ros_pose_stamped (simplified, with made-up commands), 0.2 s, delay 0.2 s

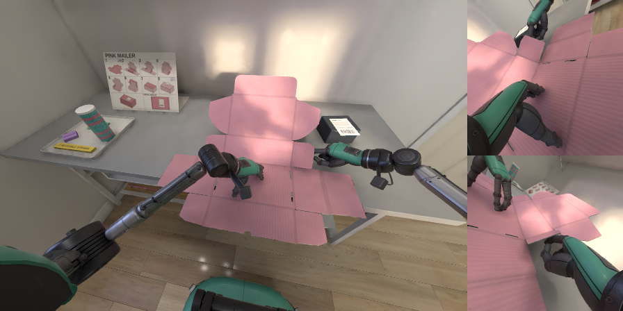R 575 -224 804, 22 32 -92, 54 75 39, 0, tips 33 78 94, 29 110 121, 5 40 64, -9 37 59, -22 38 54. L 449 28 796, 2 0 -100, -72 70 -1, 96, tips 15 12 123, 21 -106 124, 4 -107 125, -13 -107 122, -28 -104 102. Base. Head 10 38. Camera 152 15 1263, 67 14 -73, 17 -98 -3
right_pose: {position: {x: 0.5747, y: -0.2243, z: 0.8042}, orientation: {x: 0.300, y: 0.933, z: 0.190, w: 0.058}}
right_gripper: {position: 0.0000}
right_thumb: {thumb_x: 0.0330, thumb_y: 0.0782, thumb_z: 0.0944}
right_index: {index_x: 0.0286, index_y: 0.1104, index_z: 0.1211}
right_middle: {middle_x: 0.0053, middle_y: 0.0399, middle_z: 0.0640}
right_ring: {ring_x: -0.0095, ring_y: 0.0371, ring_z: 0.0590}
right_little: {little_x: -0.0216, little_y: 0.0380, little_z: 0.0540}
left_pose: {position: {x: 0.4486, y: 0.0283, z: 0.7957}, orientation: {x: -0.388, y: 0.922, z: -0.003, w: 0.010}}
left_gripper: {position: 0.0960}
left_thumb: {thumb_x: 0.0153, thumb_y: 0.0123, thumb_z: 0.1227}
left_index: {index_x: 0.0211, index_y: -0.1059, index_z: 0.1241}
left_middle: {middle_x: 0.0035, middle_y: -0.1066, middle_z: 0.1248}
left_ring: {ring_x: -0.0125, ring_y: -0.1069, ring_z: 0.1216}
left_little: {little_x: -0.0281, little_y: -0.1044, little_z: 0.1022}
base: {forward: 0.0000, left: 0.0000, turn_left: 0.000}
head: {pan: 0.176, tilt: 0.662}

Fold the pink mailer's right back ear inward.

right_pose: {position: {x: 0.5517, y: -0.1793, z: 0.8192}, orientation: {x: 0.318, y: 0.924, z: 0.204, w: 0.068}}
right_thumb: {thumb_x: 0.0332, thumb_y: 0.0785, thumb_z: 0.0948}
right_index: {index_x: 0.0288, index_y: 0.1100, index_z: 0.1205}
right_middle: {middle_x: 0.0053, middle_y: 0.0398, middle_z: 0.0638}
right_ring: {ring_x: -0.0095, ring_y: 0.0372, ring_z: 0.0588}
right_little: {little_x: -0.0214, little_y: 0.0380, little_z: 0.0540}
left_pose: {position: {x: 0.4486, y: 0.0316, z: 0.7880}, orientation: {x: -0.392, y: 0.920, z: 0.013, w: 0.001}}
left_thumb: {thumb_x: 0.0157, thumb_y: 0.0115, thumb_z: 0.1233}
left_index: {index_x: 0.0211, index_y: -0.1057, index_z: 0.1242}
left_middle: {middle_x: 0.0022, middle_y: -0.1024, middle_z: 0.1262}
base: {forward: -0.0001, left: 0.0001, turn_left: 0.000}
